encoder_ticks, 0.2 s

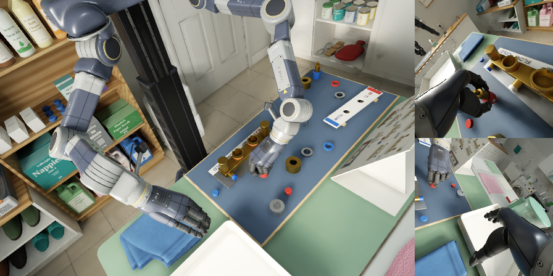R joints 66 59 -67 80 73 -72 -32, 542 -337 190, 0 0 -100, 82 57 0, 96, tips 15 -12 123, 21 106 124, 4 106 125, -13 107 122, -28 104 102. L joints 3 77 -122 41 -29 54 85, 522 -30 55, 0 0 -100, 29 96 0, 24, tips 15 -26 124, 24 -66 125, 6 -65 125, -10 -40 61, -21 -40 56. Torso joints 706. Base. Camera 894 -388 780, -62 33 -71, 64 74 -22
2794,2716,1290,2961,2883,1224,1683,96,15,-12,123,21,106,124,4,106,125,-13,107,122,-28,104,102,2087,2928,657,2518,1715,2663,3014,24,15,-26,124,24,-66,125,6,-65,125,-10,-40,61,-21,-40,56,706,0,0,2048

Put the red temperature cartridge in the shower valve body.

2795,2716,1289,2964,2882,1224,1685,96,15,-12,123,21,106,124,4,106,125,-13,107,122,-28,104,102,2156,2994,620,2684,1720,2533,3138,10,16,-43,119,23,-56,122,5,-56,122,-10,-40,59,-21,-40,54,706,0,0,2048
